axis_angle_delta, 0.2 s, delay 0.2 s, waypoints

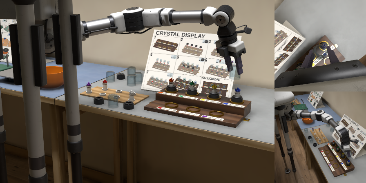R 421 -709 976, 24 -25 -94, -71 -70 1, 43. Base. Camera -1150 -721 1355, 93 24 -29, 25 -97 0

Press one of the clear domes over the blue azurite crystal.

position: -0.6 -1.6 -2.1; rotation: -0.10 -0.96 -0.26 0.6; gripper: 3.4
base: 0.0 0.0 0.0
